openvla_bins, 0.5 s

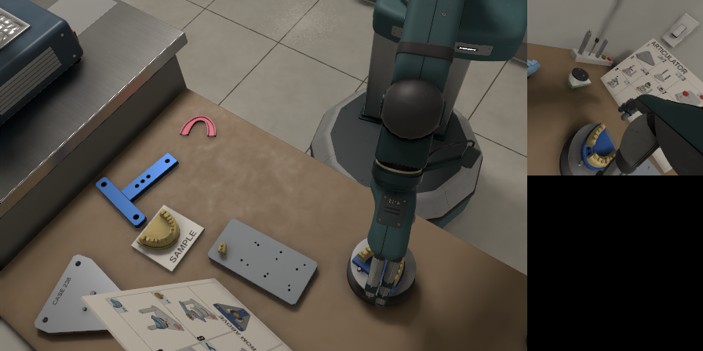R 185 121 725, 13 52 84, -35 82 -46, 96, tips 15 -22 118, 20 116 119, 4 104 120. Camera 797, -9 -52 -85

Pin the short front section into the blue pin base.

128 128 128 128 128 128 191 128 133 130 126 124 129 130 100 99
